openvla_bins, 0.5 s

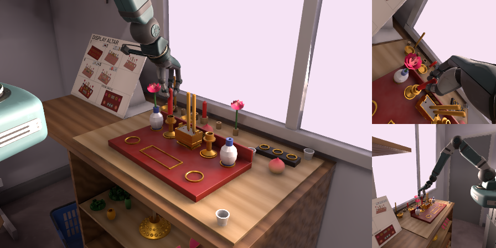R -51 -98 998, 2 91 41, 56 -35 75, 8, tips 15 34 124, 24 56 126, 6 58 125. Base. Camera 509, 1 -91 -42

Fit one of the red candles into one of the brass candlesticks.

129 136 132 128 130 128 0 128 128 128 128 128 128 128 128 128 128 128 128
